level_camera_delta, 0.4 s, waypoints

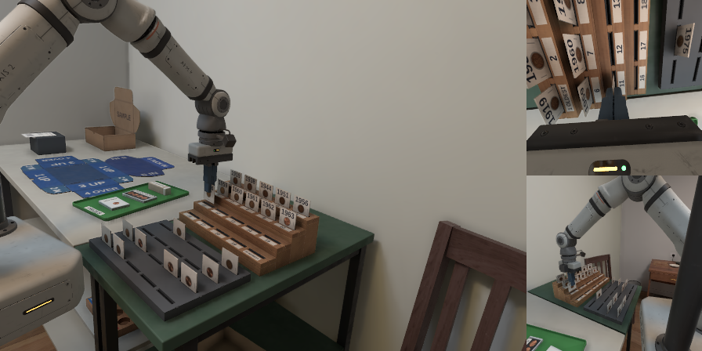R -121 316 928, 0 100 -1, -74 -1 -68, 0. Base. Camera 1238, 2 28 96, 100 -8 0

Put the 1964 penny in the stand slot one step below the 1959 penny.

R500510499500500500499 B500500500
